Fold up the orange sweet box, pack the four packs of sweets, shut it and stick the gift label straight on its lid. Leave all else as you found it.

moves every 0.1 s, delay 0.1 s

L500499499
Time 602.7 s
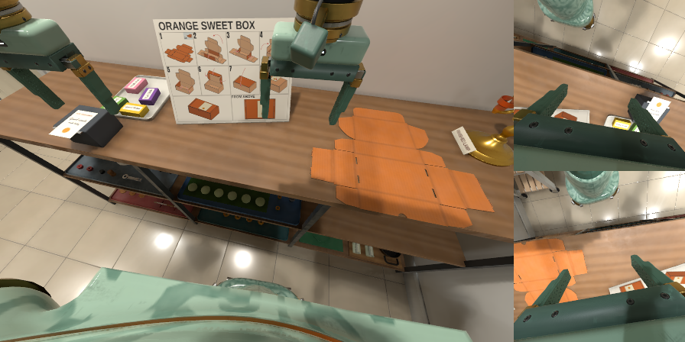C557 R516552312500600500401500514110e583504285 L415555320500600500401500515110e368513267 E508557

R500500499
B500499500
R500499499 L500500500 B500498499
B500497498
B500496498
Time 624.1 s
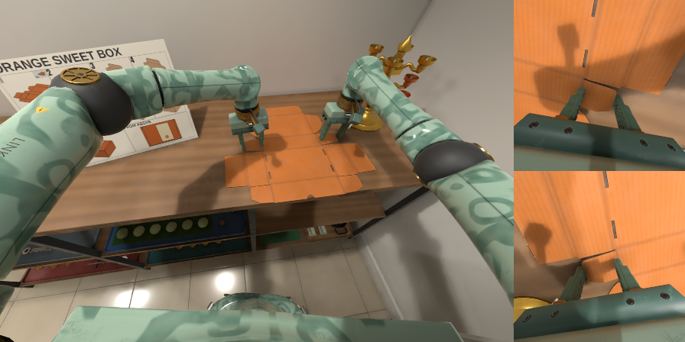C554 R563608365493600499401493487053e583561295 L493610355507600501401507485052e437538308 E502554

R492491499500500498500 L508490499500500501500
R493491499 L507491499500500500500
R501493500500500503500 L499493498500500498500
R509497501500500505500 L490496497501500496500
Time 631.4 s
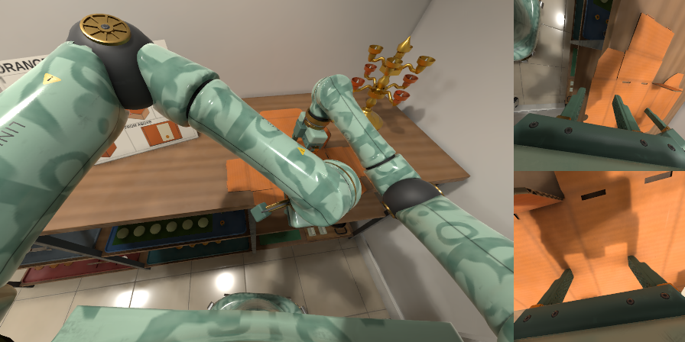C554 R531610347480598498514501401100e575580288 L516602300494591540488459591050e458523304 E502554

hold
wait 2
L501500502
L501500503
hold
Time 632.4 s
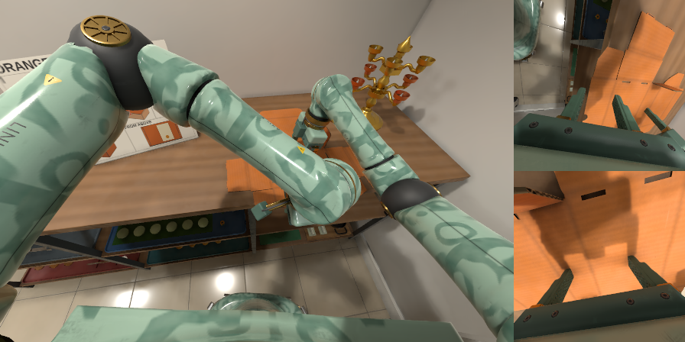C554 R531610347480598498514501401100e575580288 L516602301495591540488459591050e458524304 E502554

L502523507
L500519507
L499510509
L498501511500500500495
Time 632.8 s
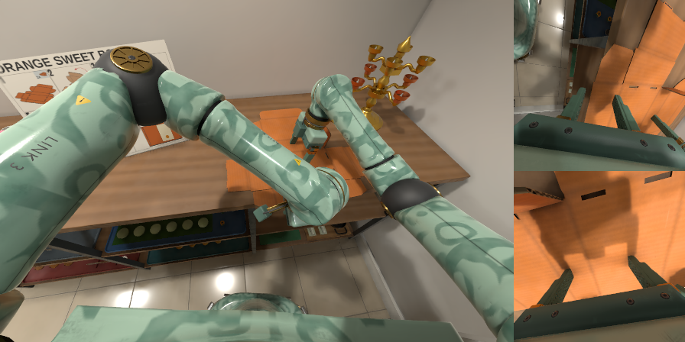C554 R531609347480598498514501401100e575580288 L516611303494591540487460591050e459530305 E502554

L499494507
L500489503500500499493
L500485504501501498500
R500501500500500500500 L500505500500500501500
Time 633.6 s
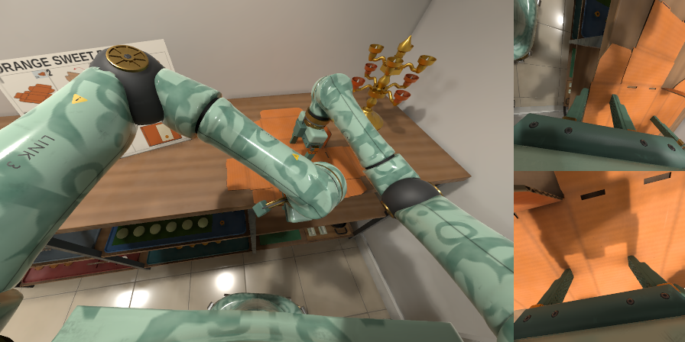C554 R531609347480598498514501401100e575580288 L516610305493592539487460591040e458530304 E502554

R500503499 L501501501501500499510
R500505499 L502503502
R500506499 L501504502501500499500
R500507499 L500503502
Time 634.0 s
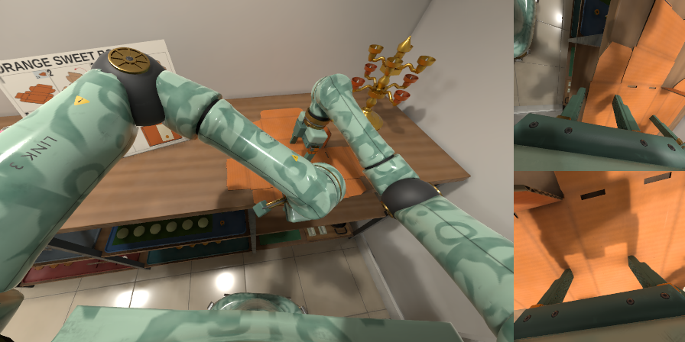C554 R531609347480598498514501401100e575580288 L516611305494591540487459590050e458531305 E502554

L499501504
L499498505
L500493504
L500487504
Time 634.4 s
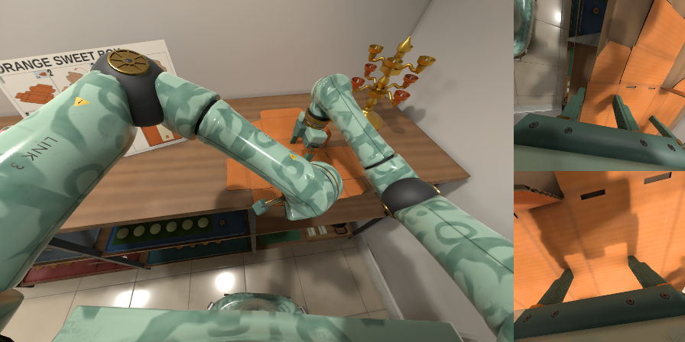C554 R531609347480598498514501401100e575580288 L516611307495591540487459590050e457531305 E502554

L500484506500501498500
L499483507501502497500
L499488506
R500508499
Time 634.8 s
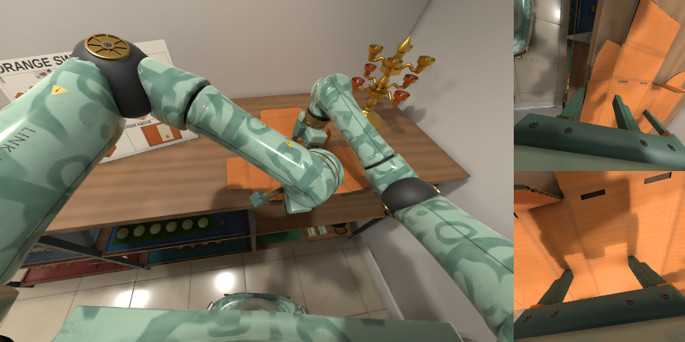C554 R531609347480598498514501401100e575580288 L516605308498591541488459591051e454528305 E502554

hold
hold
L499492508499502496500
L497486515497503492494
L496486520495504489500
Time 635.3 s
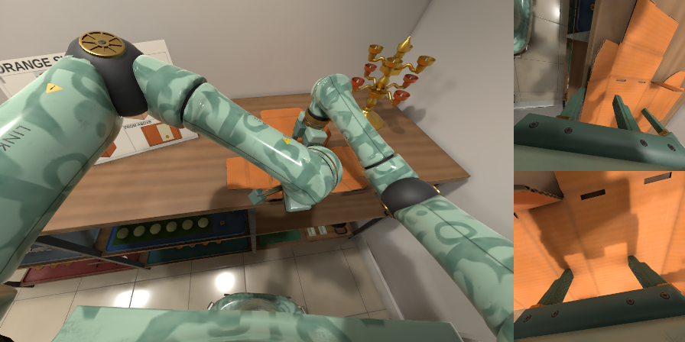C554 R531609347480598498514501401100e575580288 L516604309500592540488460591051e451527306 E502554

L496490522493504488490
L496493524494503489500
L496496525495502490500
L494502526497502494500
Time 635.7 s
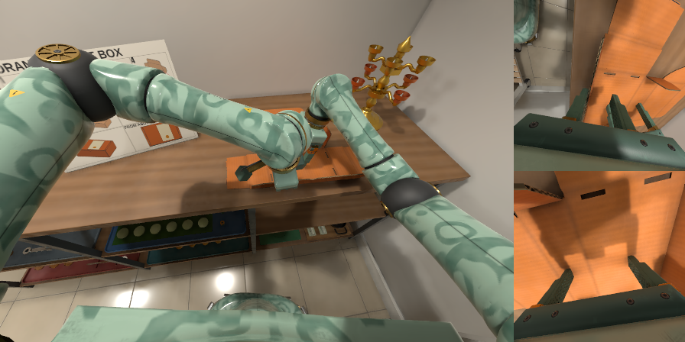C554 R531609347480598498514501401099e575580288 L514599317517594531487471595041e436532308 E502554

L492506528
L492512525
L493515521
L495511513
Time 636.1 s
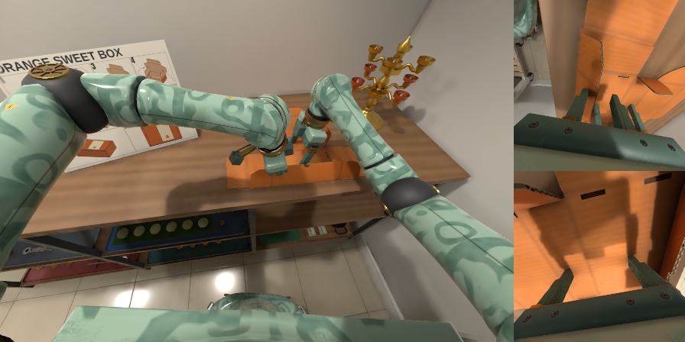C554 R531609348480598498513501401099e575580288 L512601327523593527488475596040e429537308 E502554

L496505505
L494497495500499502500
L490490484499499503500
L484492474495499504500
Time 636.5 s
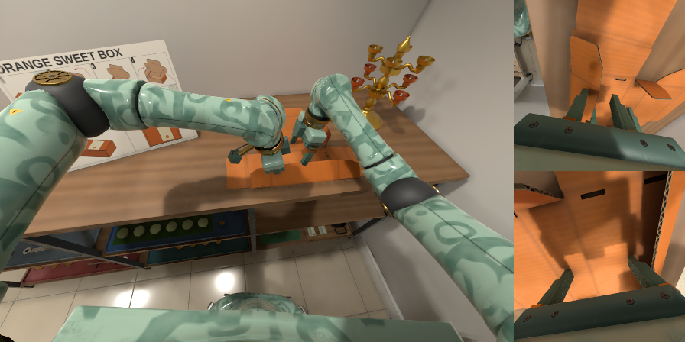C554 R531609348479598498514501401099e575580288 L511602328523594527487476596040e428538308 E502554

L478499470492499505500
L471509473488499506500
L468516480487499506500
L477512501491500504500
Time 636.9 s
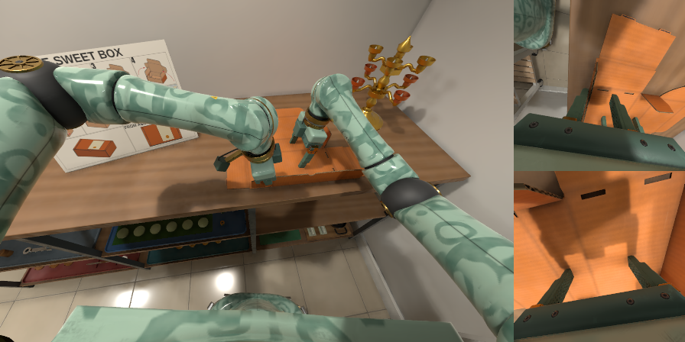C554 R531609347480598498514501401099e575580288 L502601316517597517487485598040e422534307 E502554

L491505521
L505501529
L515502529
L524500523
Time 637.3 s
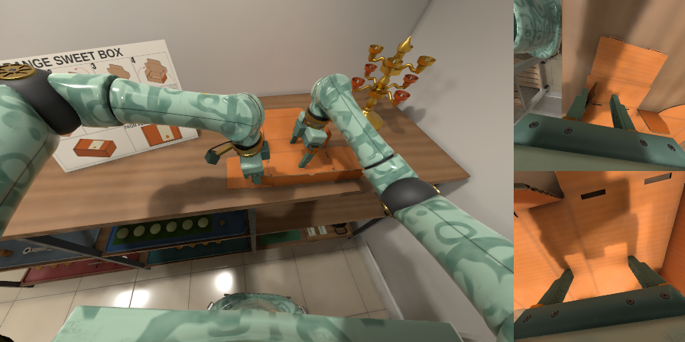C554 R531609347480598498514501401099e575580288 L497604322513599509487493599040e420536306 E502554

L529500516500499500500
L530500505
L529499494
L523499484
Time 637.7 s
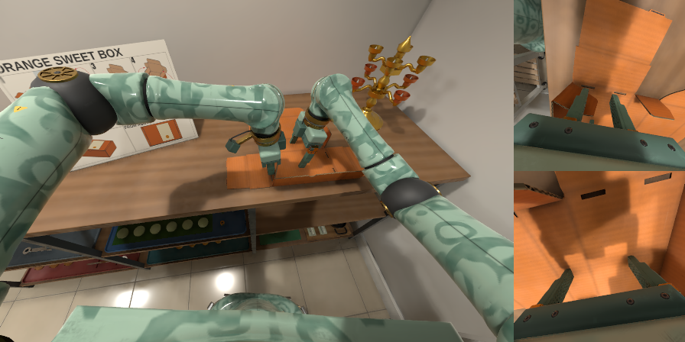C554 R531609347480598498514501401099e575580288 L508604328513599508487493599040e432538308 E502554

L516500478
L509500484
L502500496
L496500513
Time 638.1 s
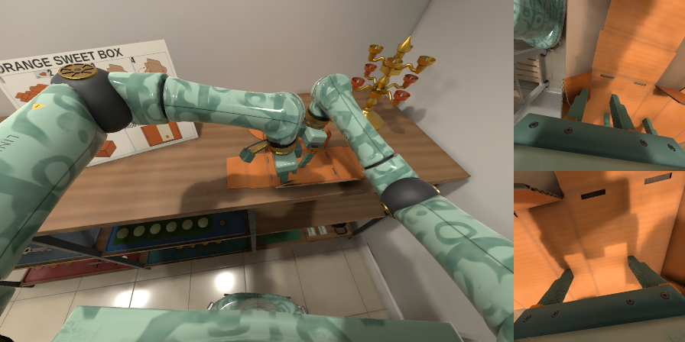C554 R531609347480598498514501401099e575580288 L515604321513599509486493599040e438537308 E502554

L491500526
L487498533
L487496533
L492497522
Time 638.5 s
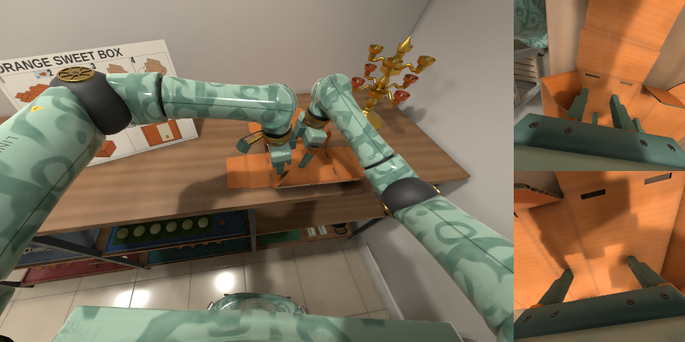C554 R531609347480598498514501401099e575580288 L512604330513599509486493599040e436538308 E502554

hold
hold
hold
hold
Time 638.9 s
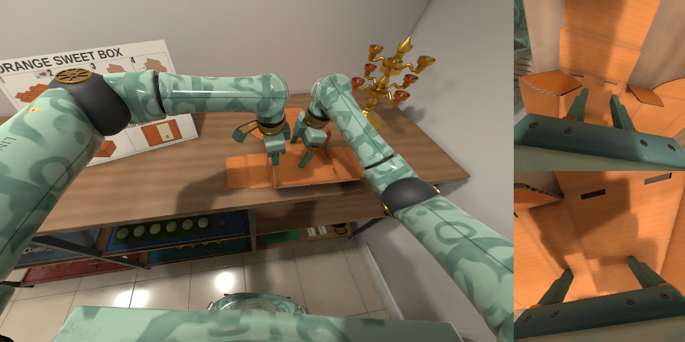C554 R531609347480598498514501401099e575580288 L510603336513599509486493599040e436538308 E502554

hold
hold
hold
R504491501500501500497
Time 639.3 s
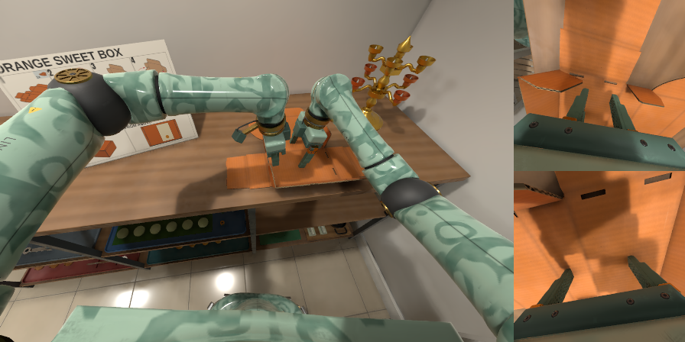C554 R531609347480598498514501401099e575580288 L510603336513599509486493599040e436538308 E502554

R510474502500502500478
R521461493e533473504
R532461480500501498481e547471497 L502500499500500499513
R540467471499500497500 L513504500499501499500
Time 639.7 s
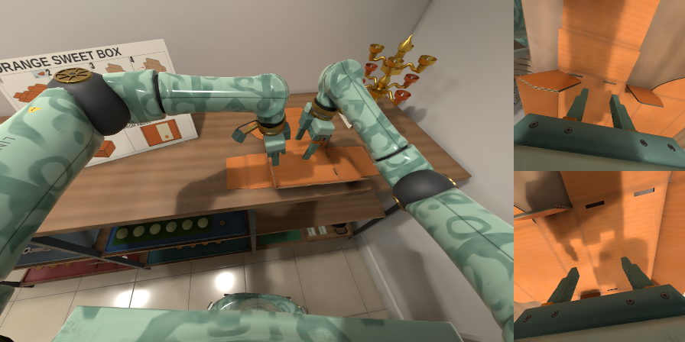C554 R536600346480598499512501401077e582573289 L510603335513599509486493599040e436538307 E502554

R542475467497500497487e554472482 L525509501497501498512
R543485462496500498500e552475475 L532511502496501498500
R542495456495500497487e547484468 L532511501497501498505
R541502453495500497500 L525511500498501498500
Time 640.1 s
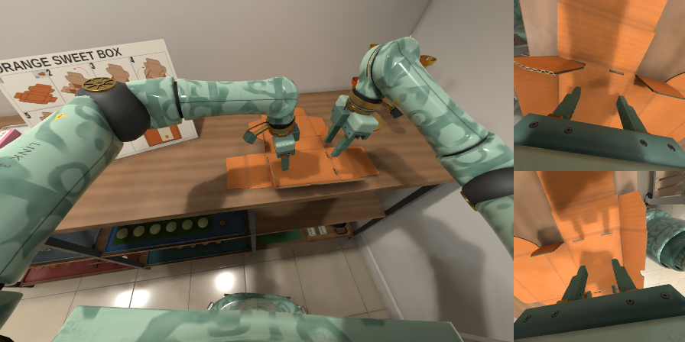C554 R553590333484599497512499401045e604562282 L519606336515599505487497599065e444542307 E502554

R541504453495500497488 L517512500499500498500
R541504453494500497500 L509513501
R537504457495500497500 L503512500500500499500
R524502472496499498500 L500508500
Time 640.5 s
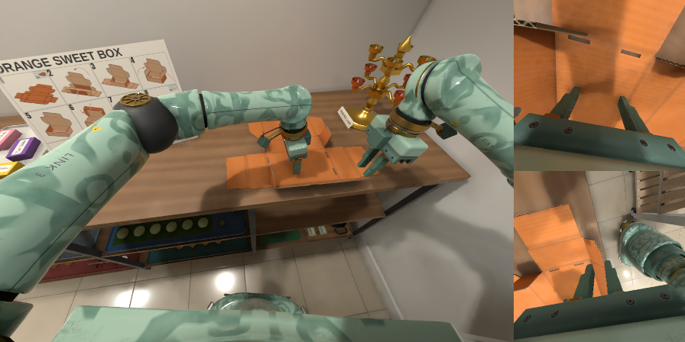C554 R570591313489599491511493401020e621558265 L527611337517598502488500599070e453546305 E502554

hold
R502501500499500499500
hold
hold
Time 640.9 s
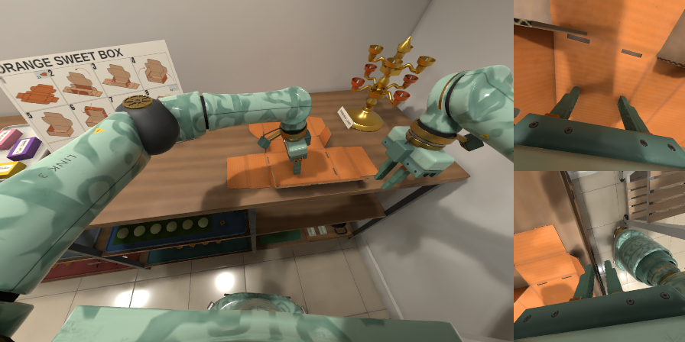C554 R576592307491599489512490401020e625556259 L527611337518598502488500599070e453547306 E502554

hold
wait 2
R501501502
hold
R500500501
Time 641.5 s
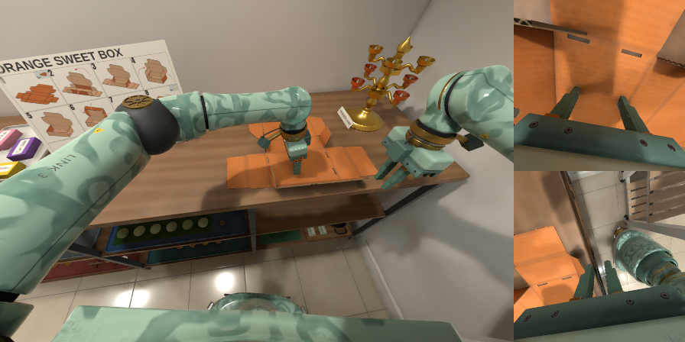C554 R576592307491599489512490401020e625556259 L527611337518598503488500599070e453547306 E502554

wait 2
R498519497500501500500e498514495
R496536496500502500510
R495532506501502501500
R495519518504500501522
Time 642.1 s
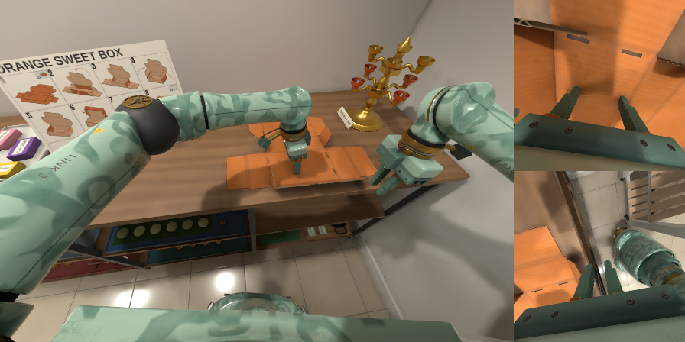C554 R575599306491599489510489401030e624561257 L527611337518598503488500599070e453547306 E502554

R494509524507500500500
R490505526508500500516
R482505522507500501500
R474505515505499501500
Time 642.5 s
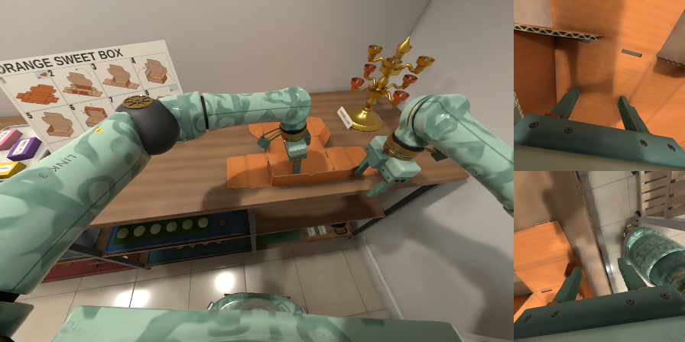C554 R573604315490599498509499400068e620567260 L527611337518598503488500599070e453547306 E502554

R468504507503499501500e483513516
R467504502501499500493
R471501500502499500500
R476500498502499501460
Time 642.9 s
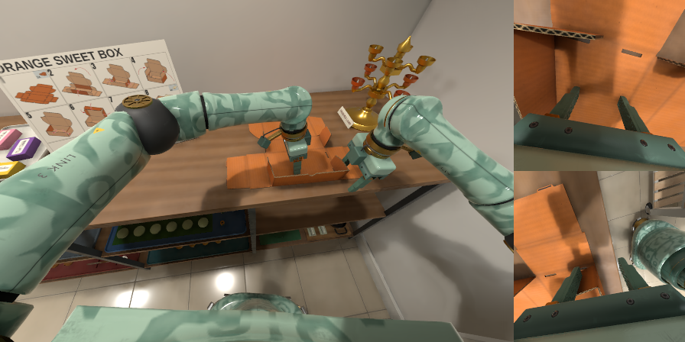C554 R561605319489599504509505401062e614572266 L527611337518598502488500599070e453547306 E502554

R483499500503499501460
R489498505504499501475
R495499505
R498499503500500500527
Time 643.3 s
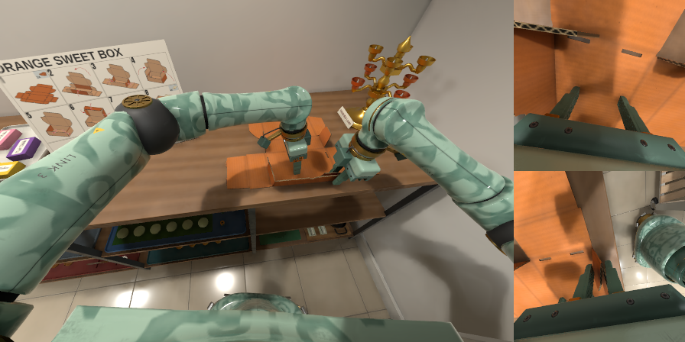C554 R554604320489599509510510401012e611573269 L527611337518598502488500599070e453547306 E502554

R501491504497501500500
R504480510495504500521
R506469518494513499500
R507462526494524497497
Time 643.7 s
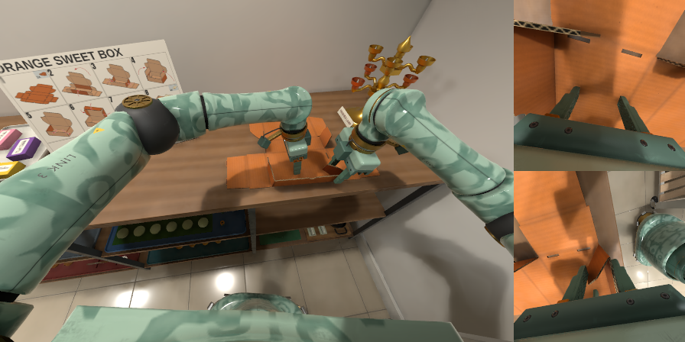C554 R554600322489599506507507401044e610570272 L527611337518598502488500599070e453547306 E502554

R506472533493535496500e487466527
R505487538493542495500e480475526
R503499540494544495500
R503503541495545494497
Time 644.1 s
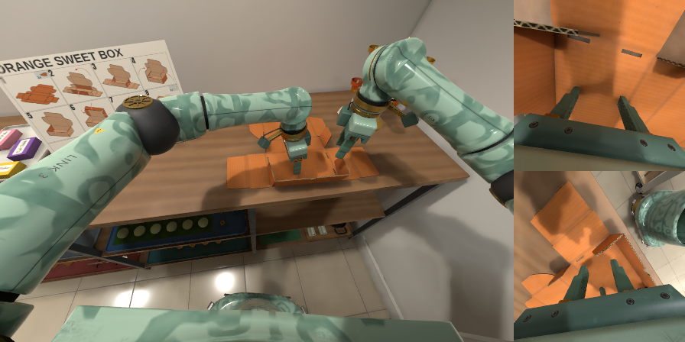C554 R556589335495600499461498408041e605556284 L527611337518598503488500599070e453547306 E502554

R502504541495545494500
R502504540495544494497
R501504538495542494500
R501504536496540494500
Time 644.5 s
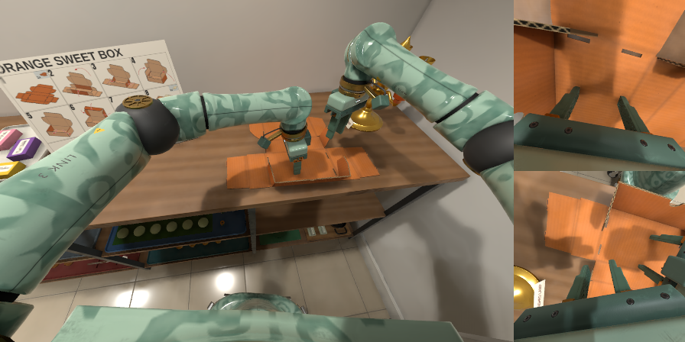C554 R557590352501600491413496452035e592547295 L527611337518598503488500599070e453547306 E502554

R501503525498528496500
R500503511500512498500
hold
hold
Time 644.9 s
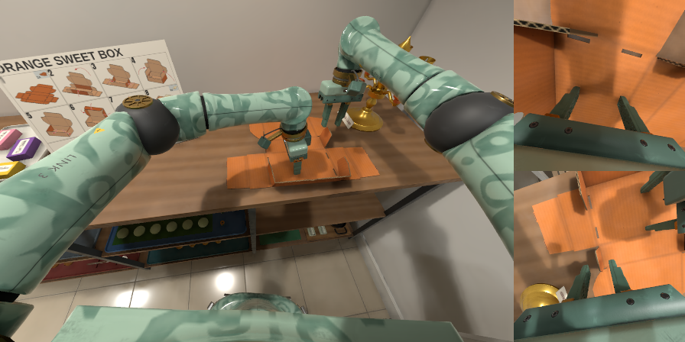C554 R557591362501599485400500490035e576543301 L527611337518598503488500599070e453547306 E502554

hold
hold
R501514501500500500497
R501527501500500500495
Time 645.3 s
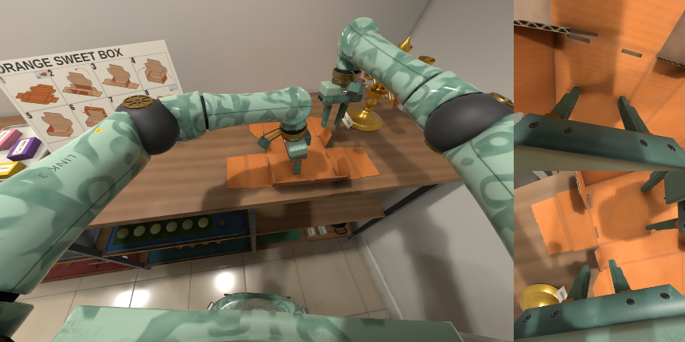C554 R557591362501599486400500490035e577543301 L527611337518598503488500599070e453547306 E502554

R500534501
R500531501500500500490
R500521500
R500510500500500500480
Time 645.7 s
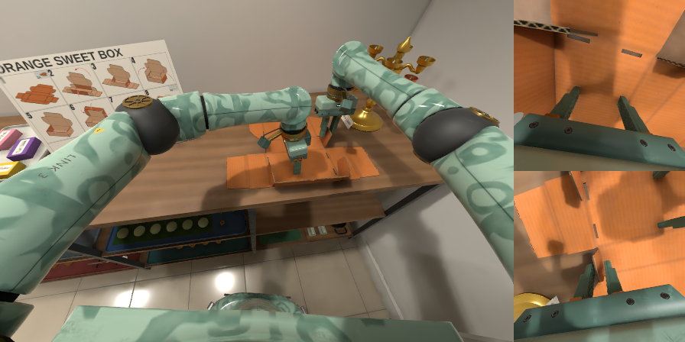C554 R557603362501599486400500490020e575549300 L527611337518598502488500599070e453547306 E502554

R500504501
L499509500
hold
R502503501501500499500
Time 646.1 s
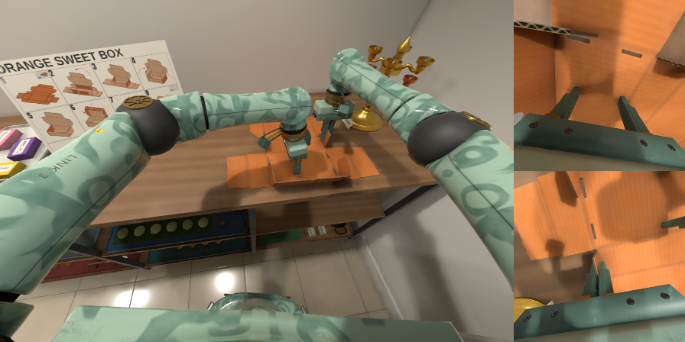C554 R557606362501599486400499490003e575550300 L527611337518598503488500599070e453547306 E502554

R502501500507500500500
R502500499514500501500 L499506499
R503499497522500502500 L498491499499498501500
R503498494527500503500 L495474498498495502489
